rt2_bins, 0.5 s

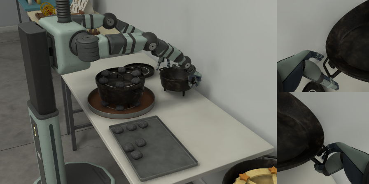R 715 -215 835, 2 0 -100, 100 6 2, 30, tips 13 20 103, 18 70 104, 4 54 102, -9 36 47. L 697 57 858, 0 0 -100, -100 -6 0, 81, tips 13 8 104, 20 -86 105, 5 -86 105, -9 -33 55. Base. Camera -484 -1459 1675, 49 74 -46, 84 -55 0

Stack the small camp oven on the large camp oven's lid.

0 129 128 128 128 128 128 208 127 128 127 128 127 127 128 128 128 128 128 128 128 128 118 128 128 128 0 128 128 128 128 128 128 128 128 128 128 128 128 128 128 128
